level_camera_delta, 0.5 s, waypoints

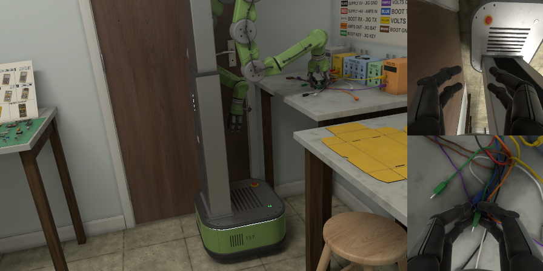R 511 431 1712, 14 90 40, 94 0 -34, 10, tips 18 -13 146, 18 13 147, -18 14 147, -18 -14 147. L 95 705 1959, -24 97 -5, 19 0 -98, 50, tips 18 33 146, 18 -33 146, -18 -33 146, -18 33 146. Base. Camera 1305, -4 35 94, 99 10 0

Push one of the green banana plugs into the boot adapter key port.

R500500500500500500490t500508500i500491500m500499499r500501500 L500500500500500500501t500500500i500500501m500500501r500500501 B500500500
